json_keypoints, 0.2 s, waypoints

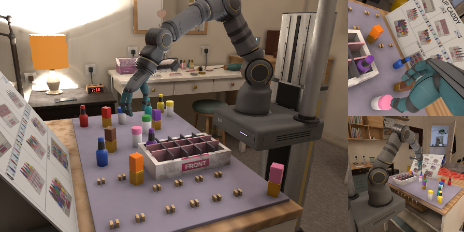R 556 93 135, -5 -7 -100, 92 39 -8, 39, tips 13 13 104, 18 65 105, 4 65 105. Base. Camera 767 843 377, -38 -87 -32, -92 39 2
{"arm": {"points": [562.5, 101.7, 255.0, 529.1, 81.3, 137.8, 583.2, 104.4, 133.2], "thumb": [12.6, 13.3, 104.1], "index": [18.0, 65.0, 105.4], "middle": [3.8, 64.9, 105.2]}, "base": [0.0, 0.0, 0.000]}

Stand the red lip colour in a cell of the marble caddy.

{"arm": {"points": [573.8, 36.0, 251.9, 543.6, 15.2, 133.8, 595.2, 44.0, 130.4], "thumb": [12.7, 13.1, 104.1], "index": [17.9, 65.3, 104.7], "middle": [3.9, 65.2, 105.3]}, "base": [0.0, -0.2, 0.000]}
